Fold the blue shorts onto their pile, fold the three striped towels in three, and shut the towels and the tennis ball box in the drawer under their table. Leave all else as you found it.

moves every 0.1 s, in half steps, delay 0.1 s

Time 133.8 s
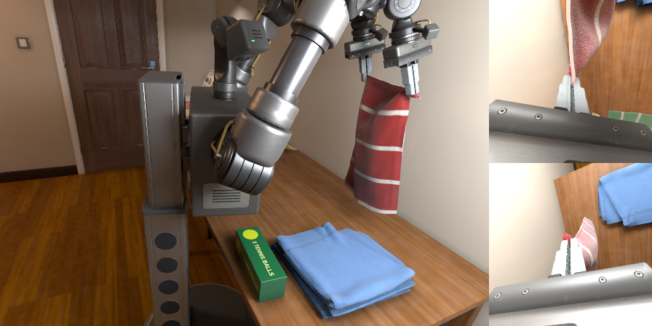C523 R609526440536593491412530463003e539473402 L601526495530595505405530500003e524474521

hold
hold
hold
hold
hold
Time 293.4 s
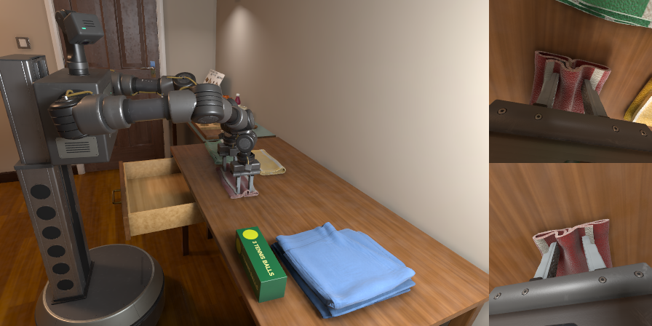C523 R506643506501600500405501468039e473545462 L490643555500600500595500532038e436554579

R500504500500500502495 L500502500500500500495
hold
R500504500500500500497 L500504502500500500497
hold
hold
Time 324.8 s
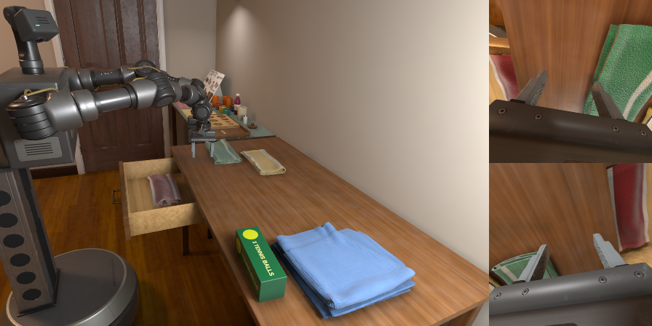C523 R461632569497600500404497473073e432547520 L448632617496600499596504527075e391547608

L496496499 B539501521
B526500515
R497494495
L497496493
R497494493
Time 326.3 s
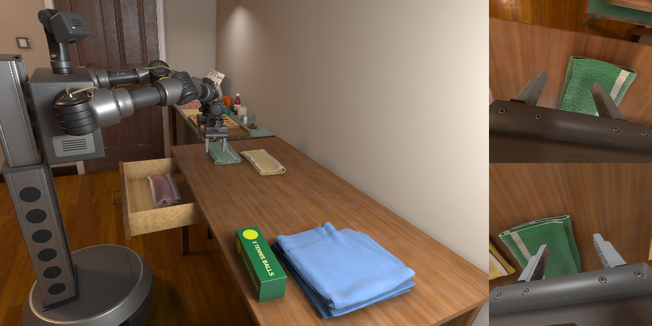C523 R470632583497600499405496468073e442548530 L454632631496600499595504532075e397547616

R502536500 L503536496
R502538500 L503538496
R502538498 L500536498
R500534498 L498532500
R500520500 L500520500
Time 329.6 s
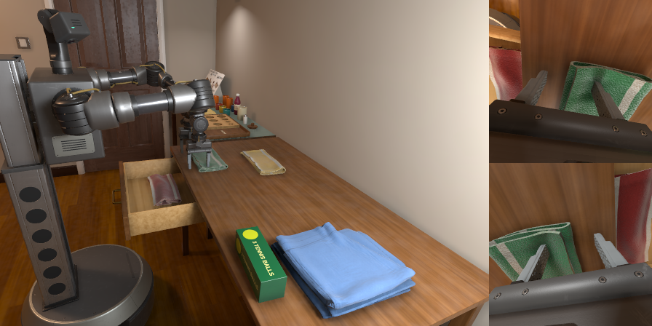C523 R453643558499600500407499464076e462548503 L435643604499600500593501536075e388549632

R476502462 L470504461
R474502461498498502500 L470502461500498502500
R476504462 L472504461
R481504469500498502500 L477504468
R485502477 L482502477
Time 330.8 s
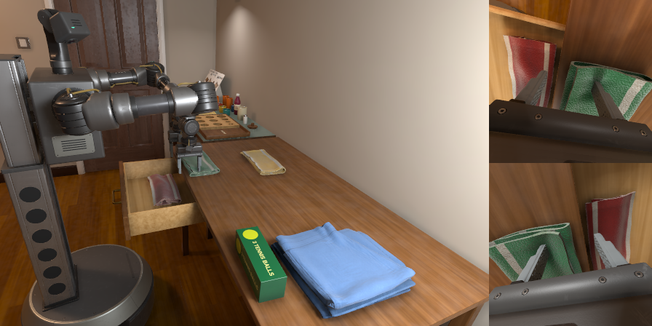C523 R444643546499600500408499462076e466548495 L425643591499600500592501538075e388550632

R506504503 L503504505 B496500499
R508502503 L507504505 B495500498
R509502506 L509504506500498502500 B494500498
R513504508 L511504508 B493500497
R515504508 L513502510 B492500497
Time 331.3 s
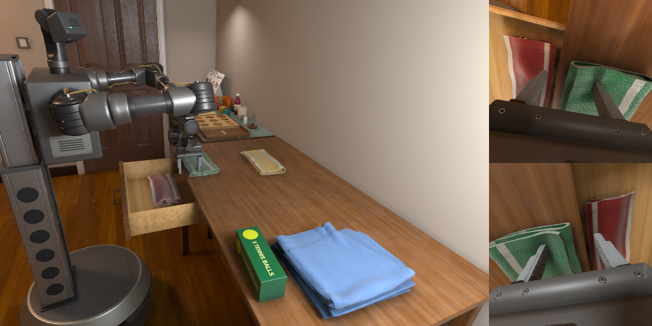C523 R444643546499600500408499462076e464548494 L425643591499600500592501539075e386550630

R516502511 L516502511 B490500496
R518504511498498502500 L518504513 B489500496
R520504513 L518502513 B488500495
R522504516e494496513 L520504515498500502500 B487500496
R524502516 L521504518 B487500496
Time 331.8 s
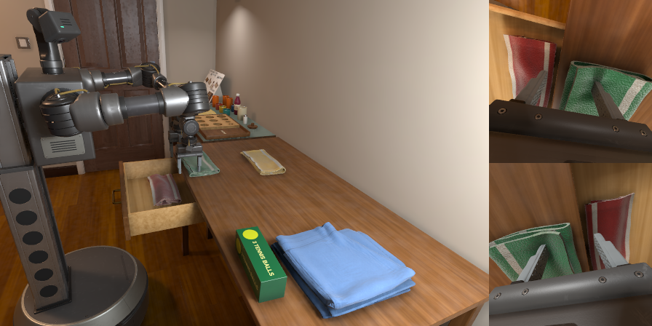C523 R444643545499600500408499461076e458549492 L425643591499600500592501538075e383550626

R525502518 L521502518 B486500495
R527504519500498502500 L523504520500498502500 B485500495
R527504521 L525504520 B485500495
R527504521 L525504520 B484500495
R529504523498500500500 L525504522500500500500 B484500495
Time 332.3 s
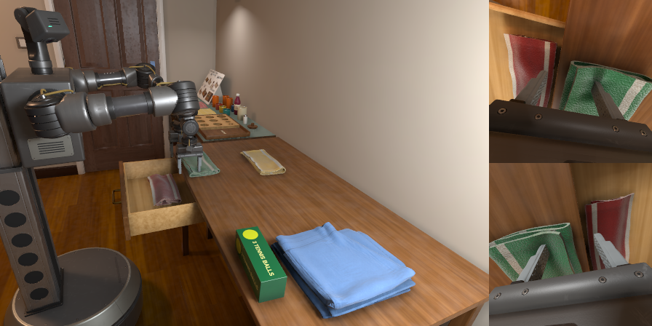C523 R444643545498600500408499462076e449548490 L426643591498600500592502538074e379551620

R529504523498498500500 L525504522500498500500 B484500495
R529504521 L527504523 B483500495
R529504521 L527504523 B483500495
R529502521 L525502522 B484500494
R529504523500498502500 L525504520498498502500 B484500495
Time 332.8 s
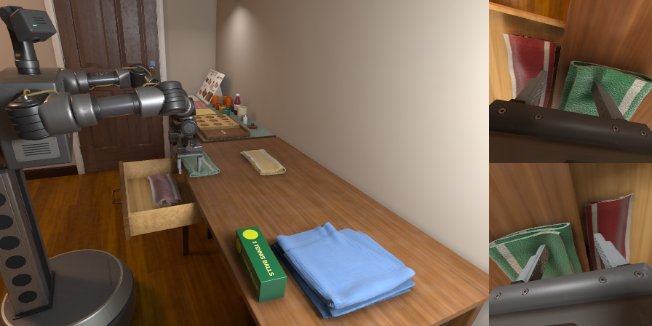C523 R445643544499600500407499462076e436549489 L426643590499600500593501538075e374551610

R529504523 L525504522 B484500495
R527504523500498500500 L523504522 B484500495
R525504522 L523504522500498500500 B485500496
R523504522 L521504520 B486500496
R523504520498498502500 L519504519 B487500496
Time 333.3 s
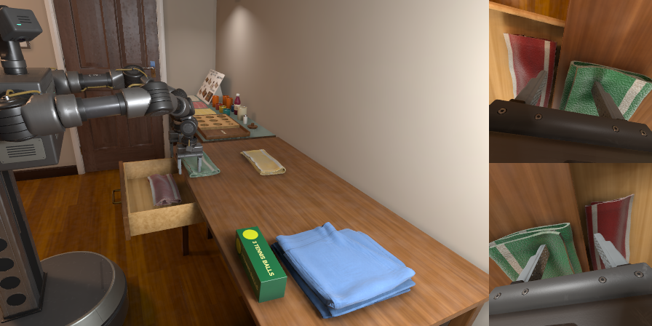C523 R445643544499600500407499462076e425551491 L426643590499600500592501538074e370553602

R521504520 L519504519 B488500497
R519504519 L517504517500498502500 B488500498
R517504517500498500500 L516504517 B489500498
R516504515 L512504514 B491500498
R512504514 L512504514 B492500498
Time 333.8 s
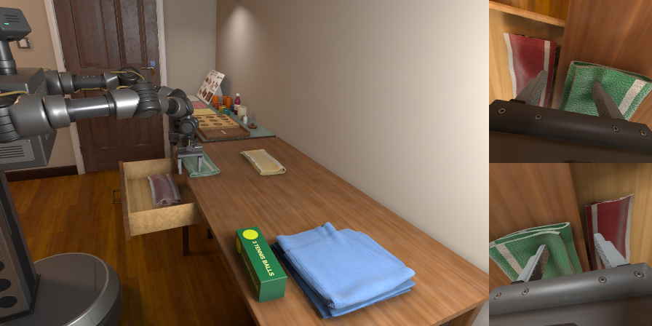C523 R445643544499600500408499462076e414554495 L426643590499600500593501538075e368554593

R510504514 L510504512 B493500499
R508504511 L506504511500498500500 B494500499
R507504509500498502500 L505504509 B495500500
R505504509 L501504508
L499504506 B498500500
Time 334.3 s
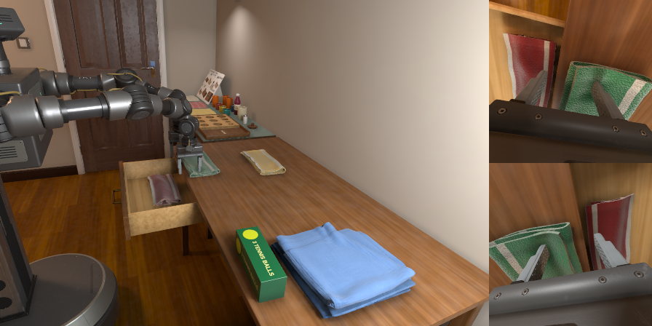C523 R445643545499600500407499462076e407557498 L426643590499600500593501538075e367555590

R499504504
hold
R498504502 L498504502500498502500
L497504504
hold
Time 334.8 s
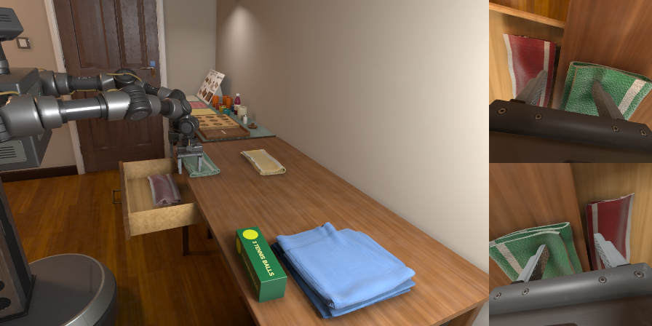C523 R445643545499600500407499462076e406557498 L426643591499600500592501538075e367556590

hold
R498504502
hold
L498504500
R498504498 L500504500500500502500
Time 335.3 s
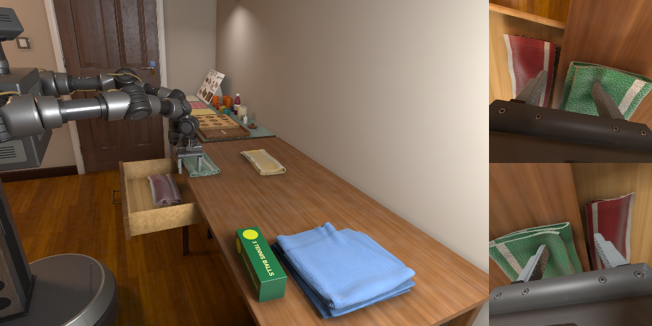C523 R445643545499600500407499462076e406557499 L426643591499600500592501538075e367555590

R500500500500500500500 L500502500500500500500
hold
R496506497500500498500 L496504501500500498500
R493510495503498494500 L490508498503500494500
R489508494504498488500 L488510496506498489500
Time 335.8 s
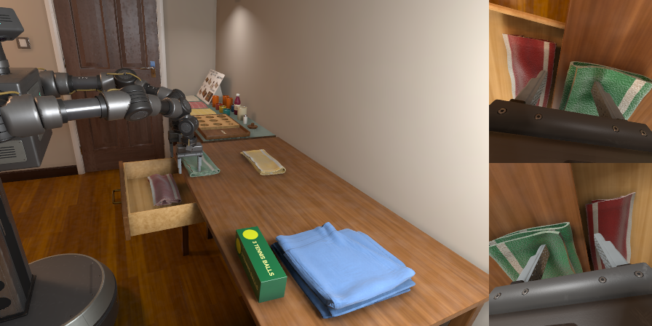C523 R444644545501600500407501462076e409555495 L425643591501600500592499538075e365555594

R487508494507498485500 L487510494507500485500
R488510496509500483500 L487510494507500483500
R490510496509500483500 L490510496507500483500
R490510496507500483500 L490510496507500483500
R490510496509500483500 L490510496507500483500
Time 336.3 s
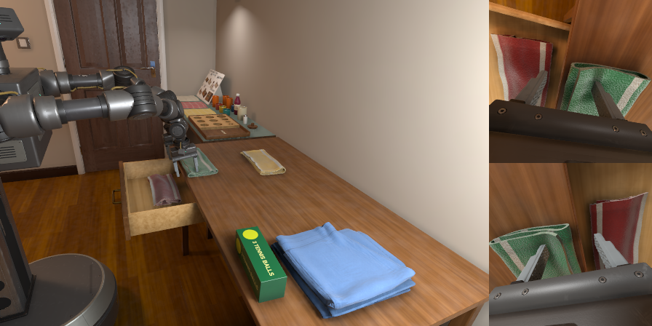C523 R442645544517598507409518462076e416553485 L423645590517598507591482538075e358554607

R490510496509500481500 L490510496507500483500
R492508497509500481500 L492510497507500483500
R492510497507500483500 L492510497509500481500
R492510497507500483500 L492510497509500481500
R492508497507500481500 L492510497507500483500
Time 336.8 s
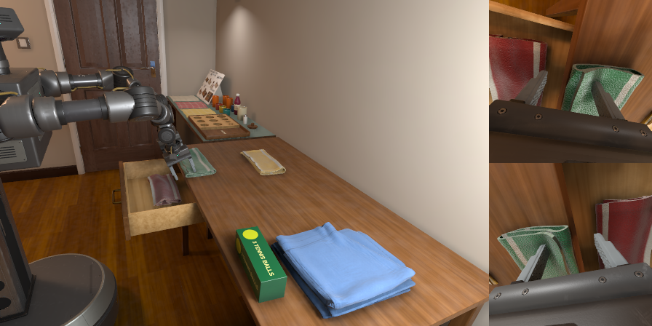C523 R440647544532594514414535464076e418553481 L421647589533593514586465536075e354555612

R493508495509500481500 L492510497507500483500
R495510495509500481500 L492510497509500483500
R494510497507500483500 L492508497509500481500
R494508497507500483500 L492508497507500481500
R494508497509500481500 L494510499507500483500
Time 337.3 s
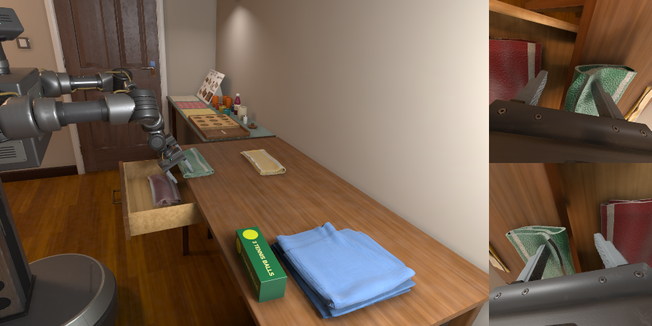C523 R439648543549585520421553467077e419555480 L420648588549585521578447533075e352558615

R494508497509500481500 L494510499509500483500e498514502
R494508497507500481500 L494508497509500481500e500512502
R496508497507500481500 L494508497509500481500
R494508499509498481500 L494508499507500481500
R496508499509500481500 L494508499507500483500
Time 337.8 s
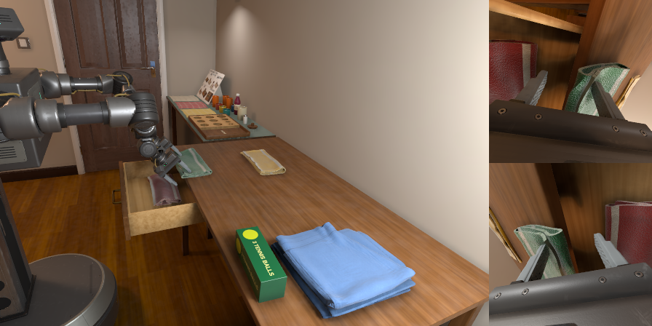C523 R438650542564572527434570472076e417560483 L419650588564572527566430528075e350564617

R496506499507500481500 L496508499509500483500
R496506497507500481500 L496508497509502481500
R496506497507500481500 L496508497509502481500
R496506499509500481500e482528523 L496506497507500483500
R496506499509500483500 L496506497507500483500
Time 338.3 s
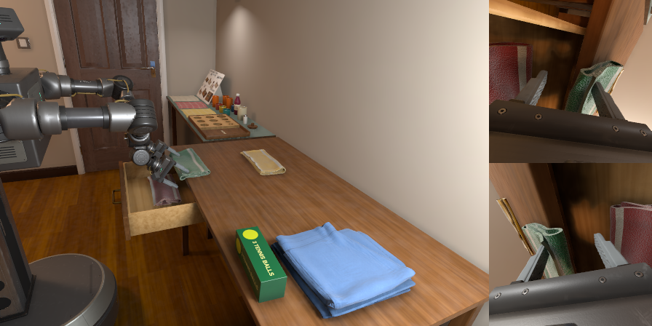C523 R437651542576557532448582478076e414567488 L418651588576557532553418522075e350568617

R496506497507500485500 L496506499507500485500
R498504498504500488500 L496506499506500489500
R498504500503500492500
R500502500 L498502500500500498500
hold
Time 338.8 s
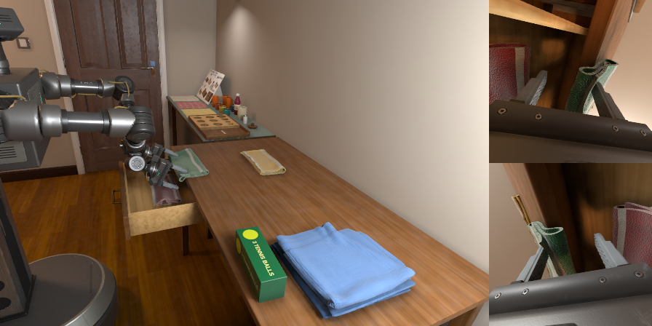C523 R437652542582547534457589482077e411573491 L417652588581547534543412518075e353567613

hold
L500504500
hold
R498502500498500502497 L500502500500500502497
R498500500 L498500500
R498496500500500500497 L498496500500502500497
R498494500 L498494500500502500497
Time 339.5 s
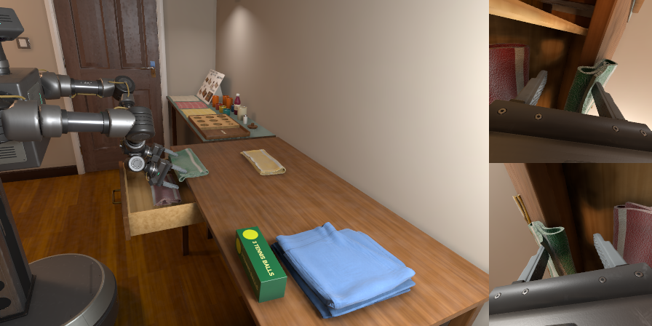C523 R437651542582547534457588482071e411572491 L417651588581547534543412519072e353566613

R498492498500500502497 L498492498500500502497
R500488498 L498490500500500502497
R500488500500500500497 L500488500500500500497
R502488502500500500500 L504486501500500500497
R502486502500500500497 L504486501500500500497
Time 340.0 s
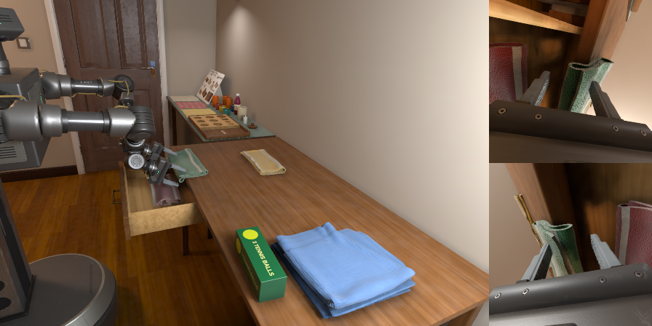C523 R436649542581547534457588482065e412571490 L417649587581547534543412518064e351566616

R504486501 L504488503500500500497
R504486501500500500497 L504486503500500500497
R506486501 L504486503500500500497
R504488503500500500497 L504488501500500500497
R504488503 L506488501500500500497
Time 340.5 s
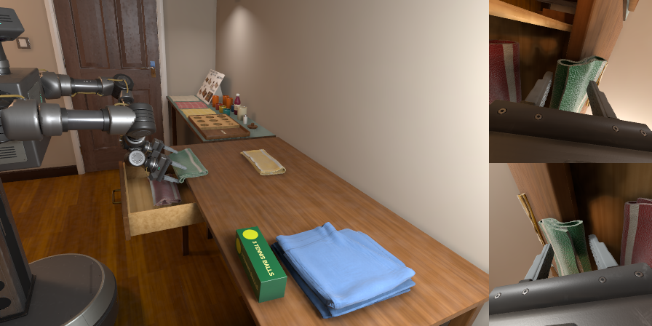C523 R437645542581547534457588482056e413568489 L418645588581547534544412518057e349566618

R506488503500500500497 L506490503500500500497
L504492503500500500497
R502498500500500500497 L500496500500500500497
L500500498500500500497
R500500500500500500497 L500500500500500500497
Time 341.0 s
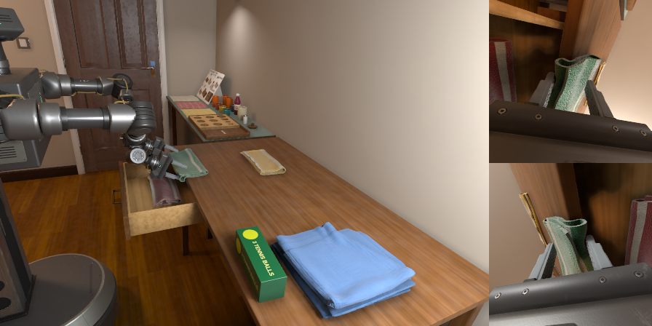C523 R438643543581547534457588482050e413567489 L419643588581547534544412518049e349565619

L500500500500500500497
R500500498500500500497 L500500500500500500497e503496496
L500500500500500500497e505494495
R498500500500500500497 L500498500500500500497
L500500500500500500497
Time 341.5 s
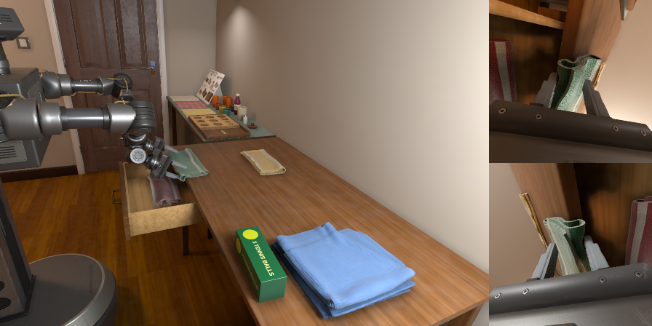C523 R438643543581547534457588482044e413566489 L419644588581547534544412518043e349565618

R500500500500500500497 L500500500500500500497
L500500500500500500497
R500498500500500500497 L500500498500500500497
Re495492507 L498500500500500500497
R500500500500500500497 L498500500500500500497
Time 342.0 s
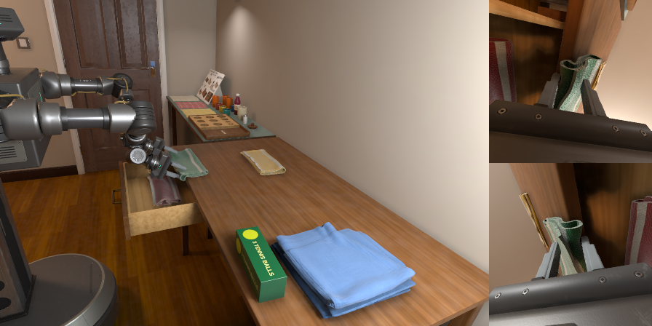C523 R438643543581547534456588482035e413566489 L419644588581547534544412518034e349565618

R500500500 L500498500500500500497
R500500500500500500497 L500500500500500500497
L500500500500500500497
R500500500500500500497 L500500500500500500497
L500498500500500500497
